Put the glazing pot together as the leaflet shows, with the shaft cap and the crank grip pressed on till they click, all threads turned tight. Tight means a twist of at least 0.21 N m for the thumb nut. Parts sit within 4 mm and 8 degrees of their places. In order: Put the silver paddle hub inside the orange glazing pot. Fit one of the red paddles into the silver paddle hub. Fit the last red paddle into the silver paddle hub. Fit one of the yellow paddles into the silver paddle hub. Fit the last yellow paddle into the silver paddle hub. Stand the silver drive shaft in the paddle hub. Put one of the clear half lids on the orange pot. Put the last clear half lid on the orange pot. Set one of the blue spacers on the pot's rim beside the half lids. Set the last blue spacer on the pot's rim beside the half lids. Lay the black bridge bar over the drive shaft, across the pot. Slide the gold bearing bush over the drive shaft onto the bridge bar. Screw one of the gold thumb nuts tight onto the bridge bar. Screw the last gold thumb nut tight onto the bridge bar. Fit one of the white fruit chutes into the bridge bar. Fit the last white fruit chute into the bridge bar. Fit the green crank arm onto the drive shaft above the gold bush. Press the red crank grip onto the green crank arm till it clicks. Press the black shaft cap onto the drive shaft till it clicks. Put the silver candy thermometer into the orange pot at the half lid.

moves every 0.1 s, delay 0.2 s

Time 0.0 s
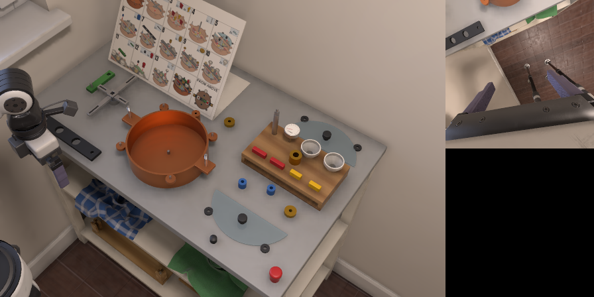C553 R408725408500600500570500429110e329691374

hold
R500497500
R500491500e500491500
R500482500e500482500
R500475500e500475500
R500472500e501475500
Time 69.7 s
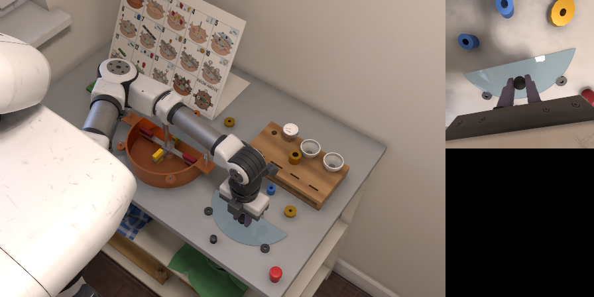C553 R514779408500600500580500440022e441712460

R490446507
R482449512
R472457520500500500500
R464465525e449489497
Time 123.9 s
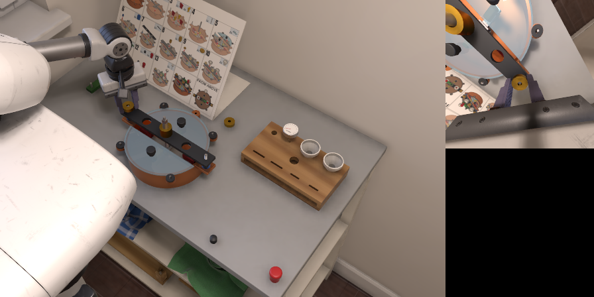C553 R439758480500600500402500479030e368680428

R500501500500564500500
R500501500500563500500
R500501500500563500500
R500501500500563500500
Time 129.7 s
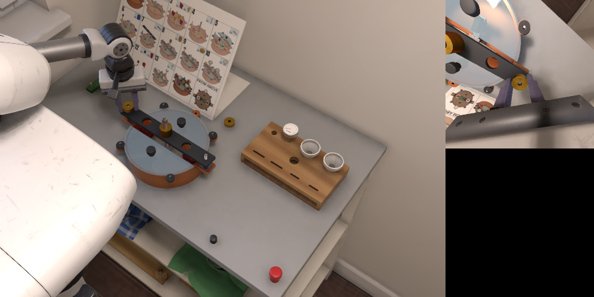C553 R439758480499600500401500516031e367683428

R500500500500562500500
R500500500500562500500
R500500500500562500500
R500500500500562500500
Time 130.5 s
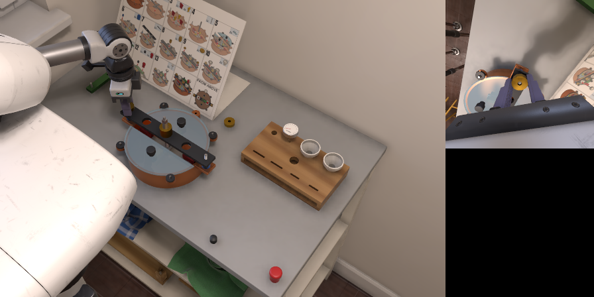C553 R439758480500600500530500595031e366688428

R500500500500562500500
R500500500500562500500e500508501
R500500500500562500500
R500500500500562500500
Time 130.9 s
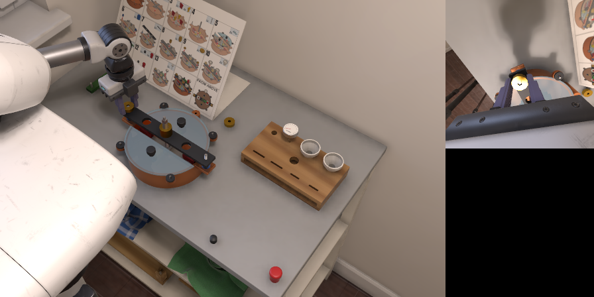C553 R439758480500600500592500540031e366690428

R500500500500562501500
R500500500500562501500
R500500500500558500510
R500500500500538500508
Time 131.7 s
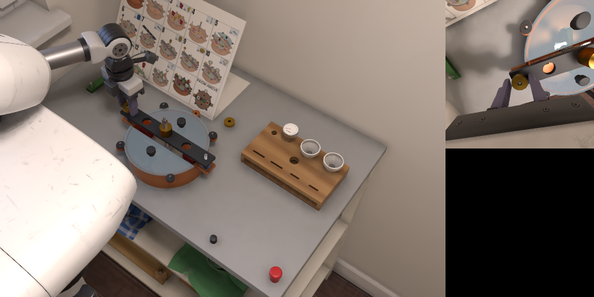C553 R439758480500600500571500430041e366692428

R500500500500454500500
R500500500500441500500e500499500
R500500500500439500500
R500500500500439500500
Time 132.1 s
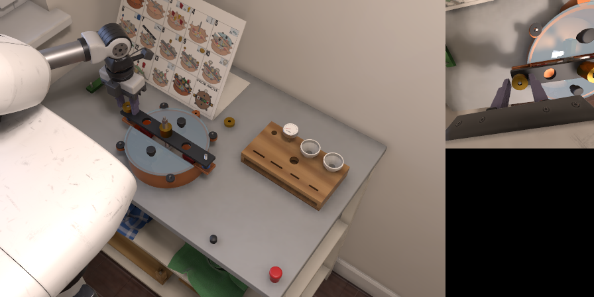C553 R439758480500600500593500464039e366692428

R500500500500438500500
R500500500500438500500
R500500500500438500500
R500500500500438500500
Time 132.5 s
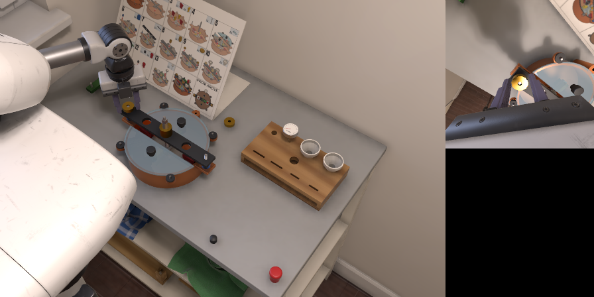C553 R439758480500600500588500547039e366690428

R500500500500438500500
R500500500500438500500e499497499
R500500500500439500500
R500500500500439500500
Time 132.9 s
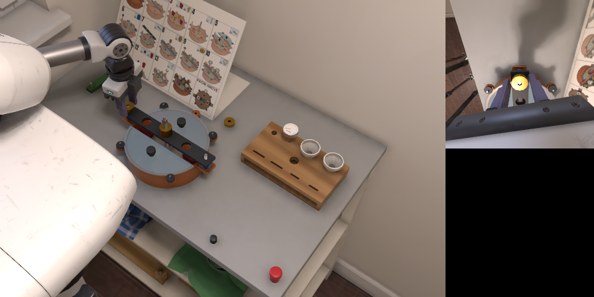C553 R439758480500600500512500599039e366687428

R500500500500438500500
R501500500500438500500
R500500500500438500500
R500500500500438500500
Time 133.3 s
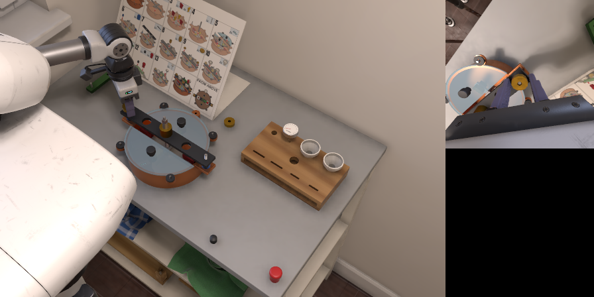C553 R439758480500600500441500581039e367685429

R500500500501438500500
R500500500501439500500
R500500500500439500500e501493499
R500500500500438500500
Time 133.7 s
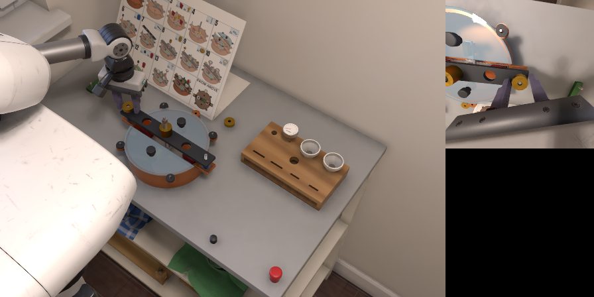C553 R439758480500600500400500508039e368681428

R500500500500442500462
R500499500500462500500
R500500500
R500500500500497500500
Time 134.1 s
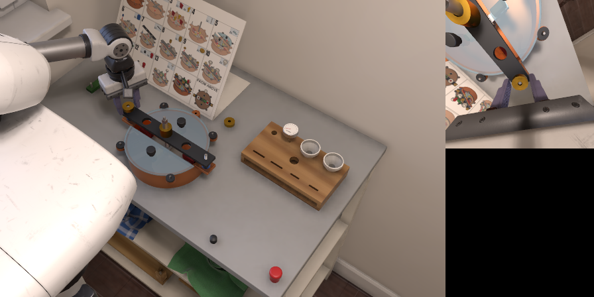C553 R439758480500600500428500431039e369678428

hold
hold
hold
hold
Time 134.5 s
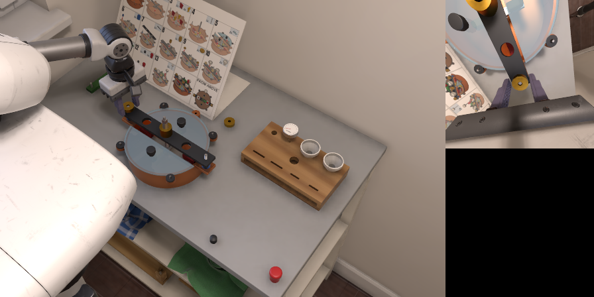C553 R439758480500600500430500429031e369678428

hold
hold
R500500501500524500500
R500500501500548500500
R500500501500561500500e496513500
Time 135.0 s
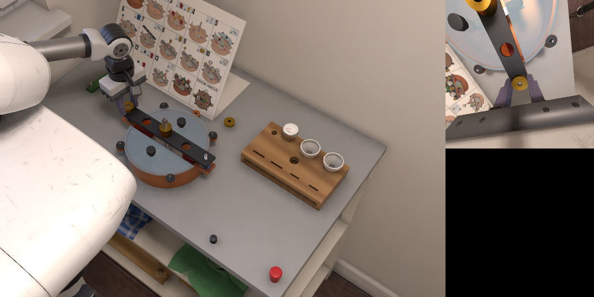C553 R439758480500600500428500430031e369679428

R500500501500562500500
R500500501500562500500
R500500501500562500500
R500500501500562500500
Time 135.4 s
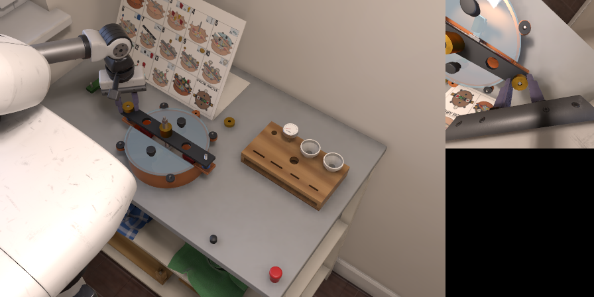C553 R439758480500600500401500515031e367683428

R500500501500562500500
R501500501500562500500
R501500501500562500500
R501500500500563500500
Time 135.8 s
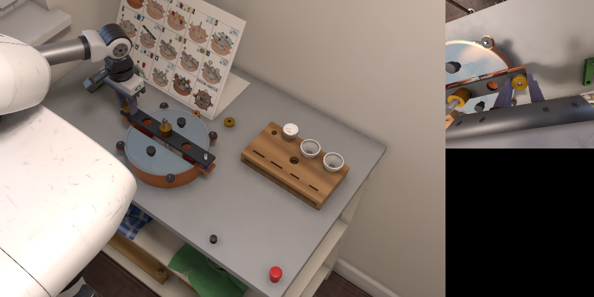C553 R439758480500600500446500584031e367686428

R501500500500563500500
R501500500500562500500
R501500500500562500500
R501500500500562500500
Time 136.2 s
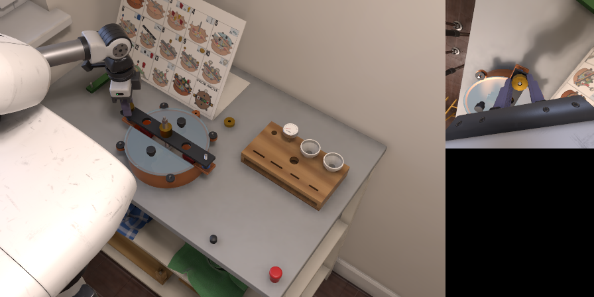C553 R439758480500600500519500598031e366688428

R501500500500562500500e498509500
R501500500500562500500
R501500500500562500500
R501500500500562500500
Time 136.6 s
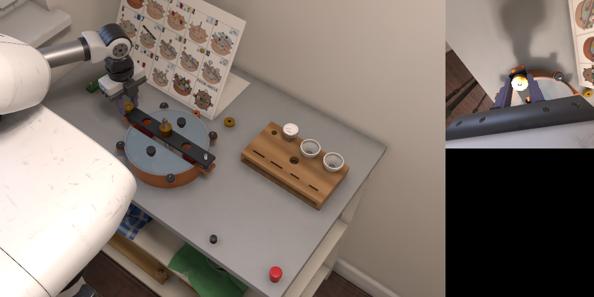C553 R439758480500600500587500550031e366691428

R500500500500562500500
R500500500500562500500
R500500500500558500510
R500500500500538500507
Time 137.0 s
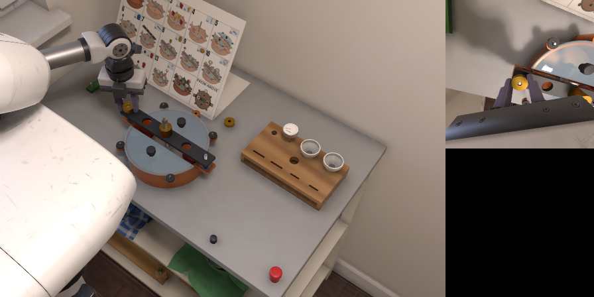C553 R439758480500600500590500457031e366692428

R500500500500516500500
hold
R500500500500496500500
R500500500500476500500
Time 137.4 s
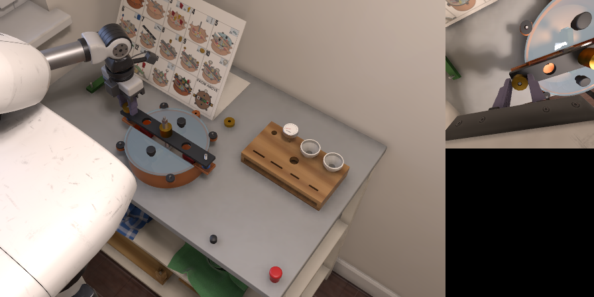C553 R439758480500600500571500429038e366692428

R500500500500454500500
R500500500500442500500e499499499
R500500499500440500500
R500500500500439500500
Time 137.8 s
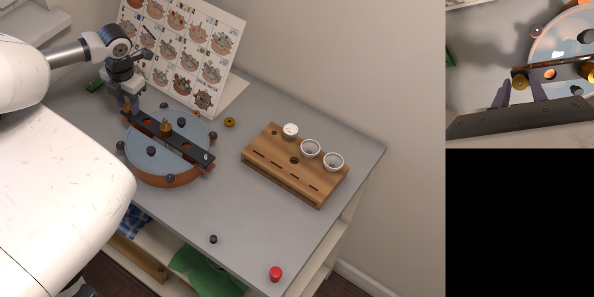C553 R439758480500600500593500464038e366692428

R500500500500439500500
R500500500500439500500
R500500500500439500500
R500500500500439500500
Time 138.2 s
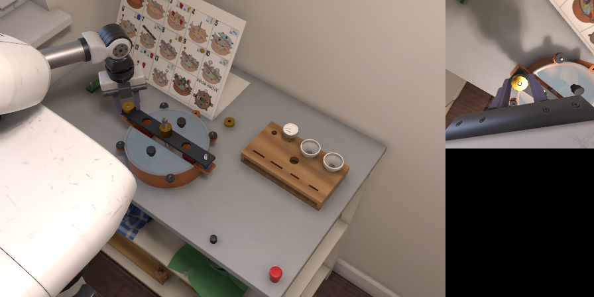C553 R439758480500600500584500554038e366690428

R500500500500439500500
R500500500500439500500e499498499
R500500500500439500500
R500500500500439499500
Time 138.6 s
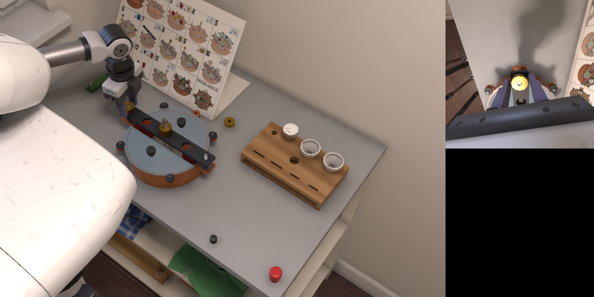C553 R439758480499600500515500599038e366688429

R500500500500439500500
R500500500500439500500
R500500500500440500500
R500500500500439500500
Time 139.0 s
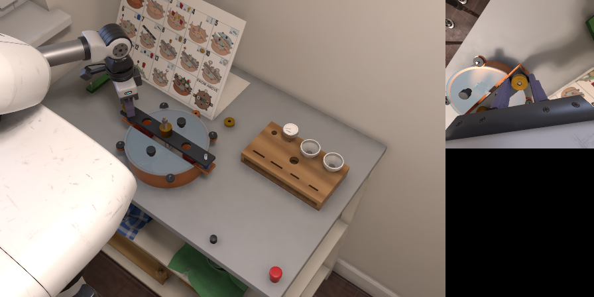C553 R439758480500600500436500576038e367686429

R500500500500439500500
R500500500500439500500e502493500
R500500500500439500500
R500500500500439500500
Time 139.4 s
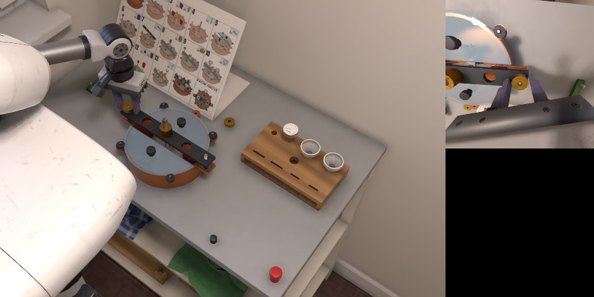C553 R439758480500600500401500513038e367682428

R500500500500439500500e502493500
R500500500500439500500
R500500500500440500500
R500500500500440500500
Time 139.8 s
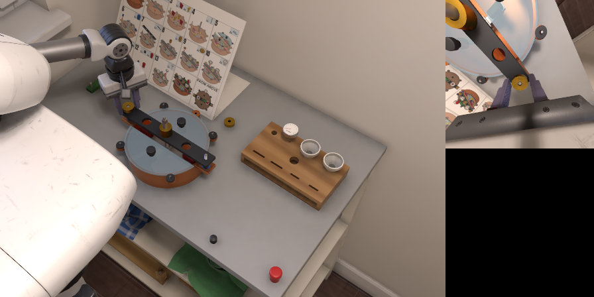C553 R439759480500600500432500427038e368679428

R500500500500443500462
R500500500500462500500
hold
hold
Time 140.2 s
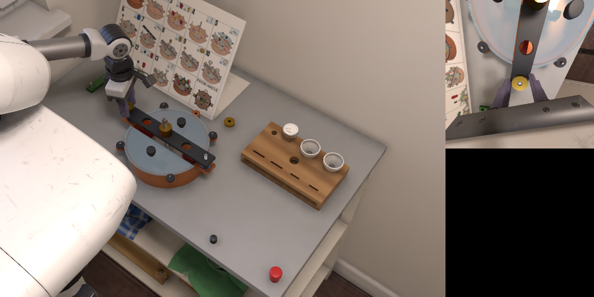C553 R439759480500600500498500400038e370675428

R500500500500500500500
hold
hold
hold
R500500500500523500500
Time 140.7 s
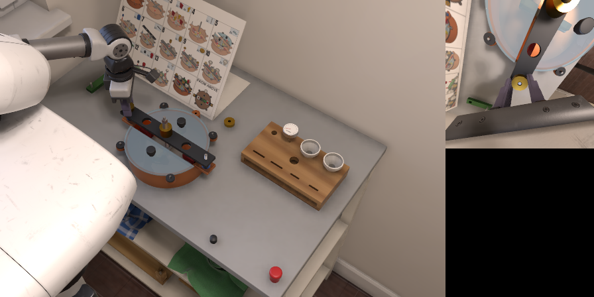C553 R439759480500600500500500400031e370675428

R500500500500547500500e497511501
R500500500500560500500
R500500500500560500500
R500500500500561500500
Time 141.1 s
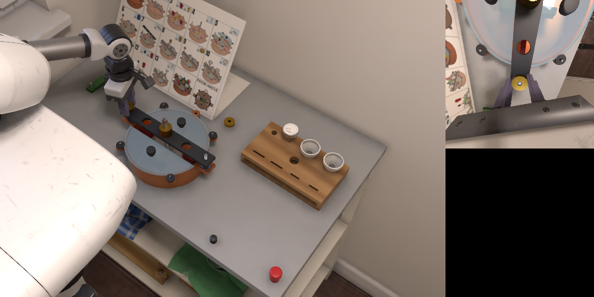C553 R439759480500600500443500418031e368678428

R500500500500561500500
R500500500500561500500
R500500500500561500500
R500500500500561500500e497512500
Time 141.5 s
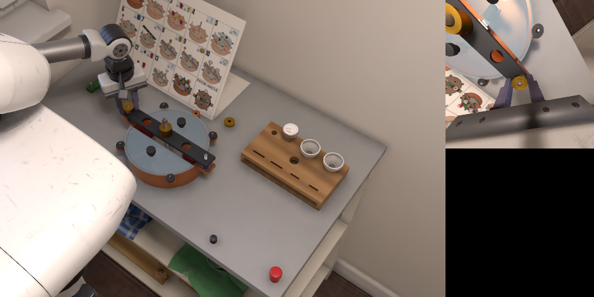C553 R439759480500600500402500478031e368681428

R500500500500561500500
R500500500500561500500
R500500500500561500500
R500500500500561500500
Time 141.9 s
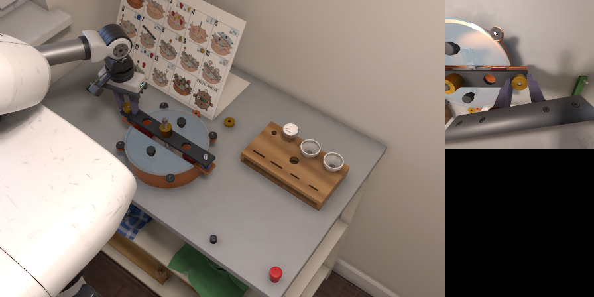C553 R439759480500600500419500559031e367685428

R500500500500561500500
R500500500500561500500
R500500500500561500500
R500500500500561500500
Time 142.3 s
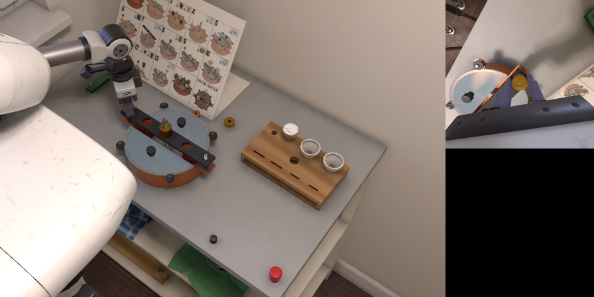C553 R439759480500600500501500600031e366687428

R500500500500561500500
R500500500500561500500
R500500500500561500500
R500500500500561500500
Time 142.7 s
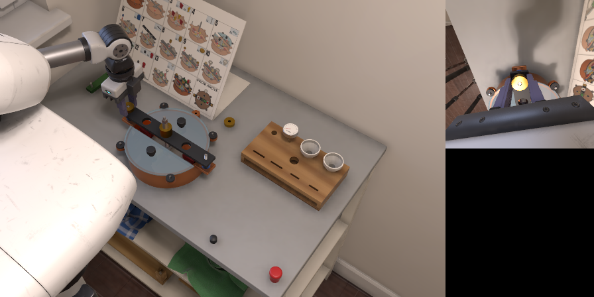C553 R439759480500600500568500573031e366689428

R500500500500561500500e499508500
R500500500500561500500
R500500500500561500500
R500500500500561500500
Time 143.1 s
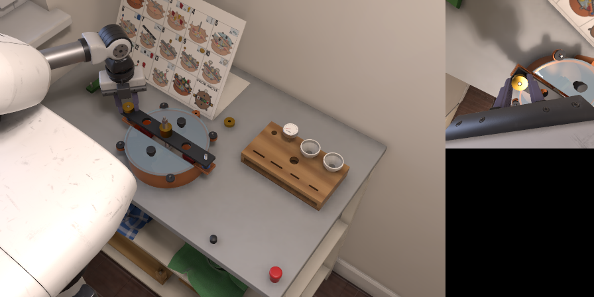C553 R439759480500600500600500498031e366692428

R500500500500557500510
R500500500500537500507
R500500500500516500500
hold
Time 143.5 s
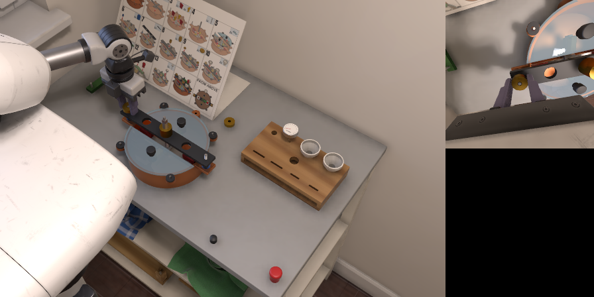C553 R439759480500600500573500432031e365693428

hold
hold
R500500500500496500500
R500500500500476500500
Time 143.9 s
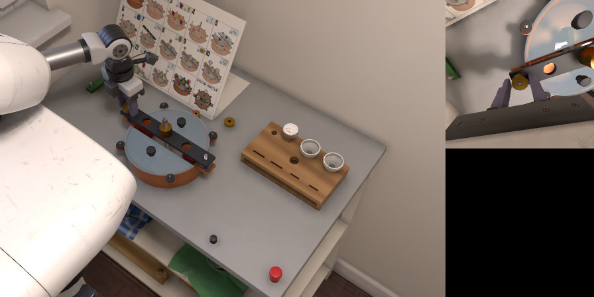C553 R439759480500600500571500430038e365693428

R500500500500455500500
R500500500500442500500
R500500500500439500500e500499500
R500500500500439500500
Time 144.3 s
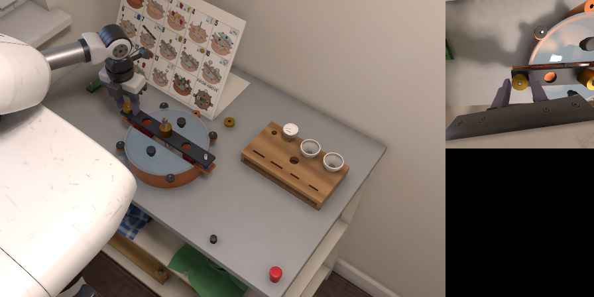C553 R439759480500600500599500484038e366692428

R500500500500439500500
R500500500500439500500
R500500500500439500500
R500500500500439500500
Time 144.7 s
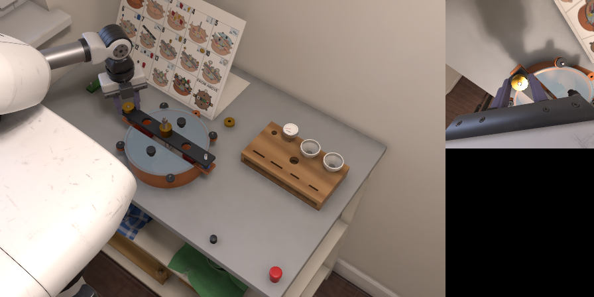C553 R439759480500600500584500555038e366690428

R500500500500439500500
R500500500500439499500
R500500500500439499500
R500500500500439500500e499497499
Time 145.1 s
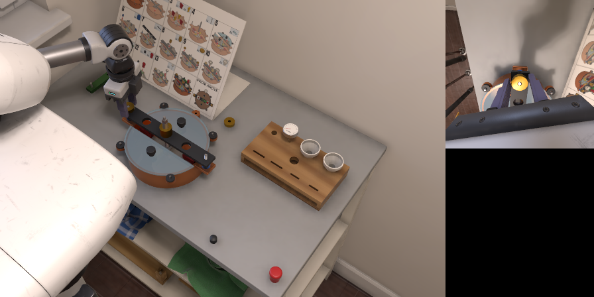C553 R439759480500600500514500599038e366688429

R500500500500440500500
R500500500500440500500
R500500500500439500500
R500500500500439500500
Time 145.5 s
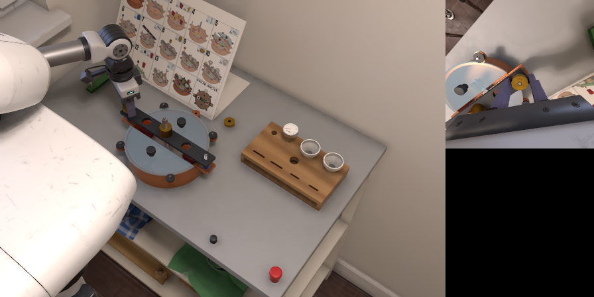C553 R439759480500600500436500577038e366686428

R500500500500439500500
R500500500500439500500
R500500500500439500500
R500500500500439500500e502494500
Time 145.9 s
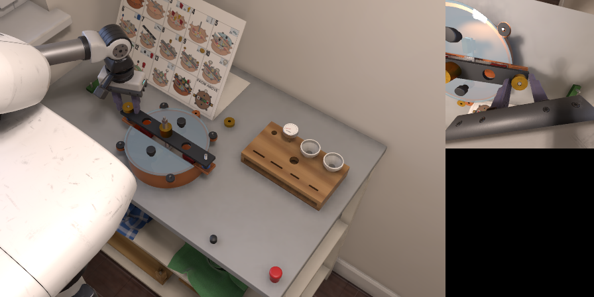C553 R439759480500600500400500492038e367683428

R500500500500439500500
R500500500500439500500
R500499500500439500500
R500499500500439500500
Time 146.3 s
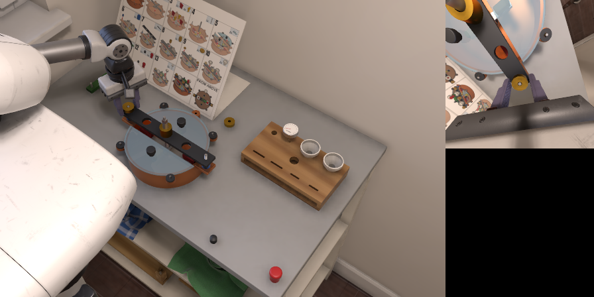C553 R439759480500600500432500427038e368680428

R500500500500443500462
R500500500500463500500
R500500500500485500500
hold
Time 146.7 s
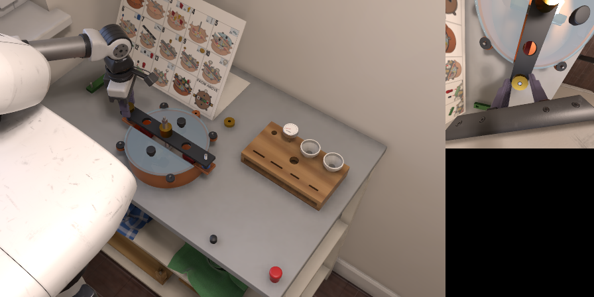C553 R439759480500600500500500400036e369676428

hold
R500500500500500500500
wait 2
R500500500500522500500e498508501
R500500500500545500500
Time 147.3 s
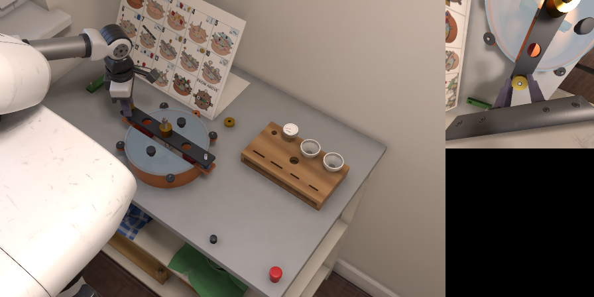C553 R439759480500600500499500400031e369676428

R500500500500558500500
R500500500500559500500
R500500500500559500500
R500500500500559500500
